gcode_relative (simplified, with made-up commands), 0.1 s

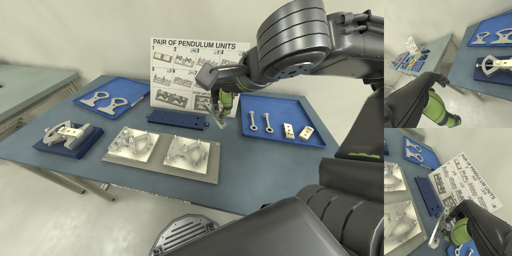R 339 -194 170, 4 -8 -100, 100 3 4, 7, tips 15 31 124, 15 61 125, 7 45 63, -10 43 56, -22 42 51. L 419 480 181, 1 0 -100, -96 -26 -1, 80, tips 15 1 124, 24 -95 125, 7 -94 125, -10 -40 66, -22 -39 60. Base. Camera 95 -26 408, 64 -22 -73, -33 -94 0

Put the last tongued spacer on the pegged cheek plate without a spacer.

T1 G91 G1 X1.5 Y22.8 Z1.9 A0.2 B0.5 C-5.0 S0.0
T2 G91 G1 X0.4 Y0.6 Z-0.4
